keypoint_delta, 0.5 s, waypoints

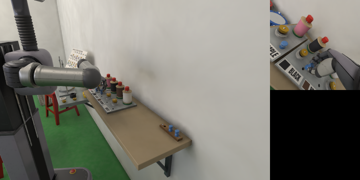R -222 398 994, 0 100 -1, 87 0 49, 11, tips 13 26 105, 20 49 106, 5 50 106, -9 36 47. Base. Camera 462, 0 38 93, 100 1 0

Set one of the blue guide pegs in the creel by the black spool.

R499507500510499505491499495t499511497i499494498m500493497r500500500 B500500500
